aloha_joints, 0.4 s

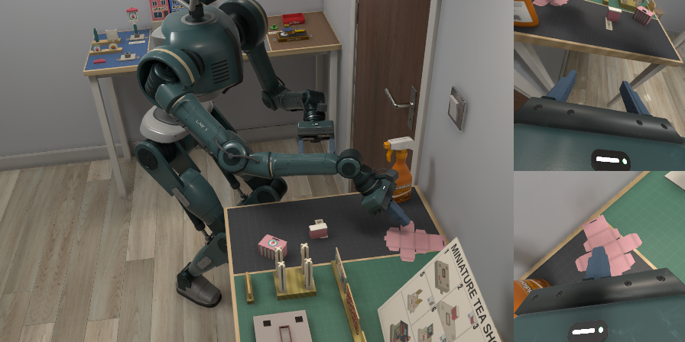R joints 60 17 -40 50 -149 52 17, 756 -227 53, 71 4 -70, 6 -100 0, 0. L joints 12 11 -31 114 -138 62 -25, 435 -43 38, 40 -77 -50, -88 -47 0, 80. Torso joints 266. Base. Camera 1005 -1358 1060, -41 69 -59, 88 47 -6
[0.201, 0.196, -0.541, 1.984, -2.408, 1.077, -0.437, 0.73, 1.039, 0.298, -0.704, 0.864, -2.602, 0.908, 0.288, 0.00, 0.266, 0.000, 0.000, 0.000]

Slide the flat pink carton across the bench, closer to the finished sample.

[0.202, 0.196, -0.541, 1.984, -2.408, 1.077, -0.437, 0.73, 1.015, 0.285, -0.712, 0.803, -2.600, 0.835, 0.271, 0.00, 0.266, 0.000, 0.000, 0.000]
